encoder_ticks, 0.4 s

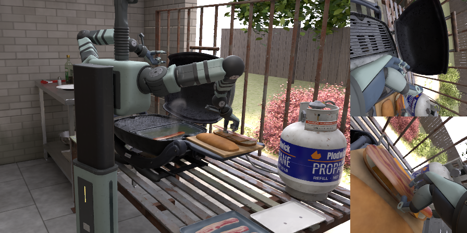R joints 127 62 33 122 46 32 -27, 464 -333 311, 0 0 -100, 96 -27 0, 18, tips 14 18 90, 14 59 91, 5 37 54, -9 35 48. L joints 148 55 75 139 60 12 113, 466 116 658, 68 -73 1, -48 -43 77, 39, tips 12 -4 104, 13 -74 105, 6 -37 62, -8 -34 55. Torso joints 780. Base. Camera -932 -1113 772, 75 61 -24, 64 -77 2
3488,2756,2423,3436,2570,2413,1743,18,14,18,90,14,59,91,5,37,54,-9,35,48,3732,2669,2902,3633,2735,2184,3334,39,12,-4,104,13,-74,105,6,-37,62,-8,-34,55,780,0,0,2048

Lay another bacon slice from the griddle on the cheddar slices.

3460,2754,2416,3425,2535,2429,1724,3,13,22,89,14,55,89,5,37,55,-9,35,49,3732,2669,2902,3633,2735,2184,3334,39,12,-3,105,13,-75,105,6,-37,62,-8,-34,55,780,0,0,2048
